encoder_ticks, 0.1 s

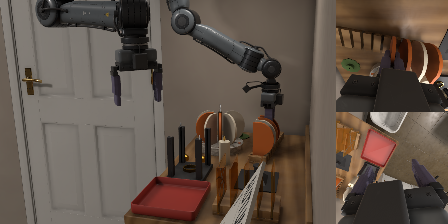R joints -39 -8 13 132 50 -93 -12, 160 -350 1120, 0 0 -100, -78 -62 0, 94. L joints 10 -4 -1 57 9 -67 -14, 446 217 919, 0 0 -100, -14 -99 0, 12. Torso joints 785. Base. Camera 542 -1247 1310, -31 92 -23, 95 31 -3
1602,1961,2190,3544,2612,995,1907,94,2158,2007,2036,2695,2146,1291,1885,12,785,0,0,2048

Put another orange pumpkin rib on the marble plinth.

1602,1961,2190,3544,2612,995,1907,94,2158,2044,2000,2698,2035,1288,2017,0,785,0,0,2048
